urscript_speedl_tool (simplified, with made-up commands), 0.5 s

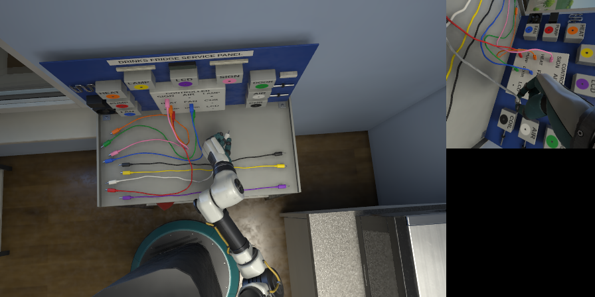R 6 1107 224, 44 64 63, -85 8 52, 0, tips 12 38 123, 20 58 125, 7 44 64, -10 41 57, -21 40 52. Base. Camera 1270, 0 98 18, 100 0 0

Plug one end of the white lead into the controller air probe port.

speedl(in_tool([-0.085, 0.174, -0.062, -0.66, -0.06, -0.58]), a=5)
rq_move(255)
set_thumb([0.005, 0.001, -0.001])
set_index([0.000, 0.000, 0.000])
set_middle([0.000, 0.002, -0.001])
set_ring([-0.001, 0.002, -0.002])
set_little([-0.001, 0.002, -0.001])
set_base([0.000, 0.000, 0.000])
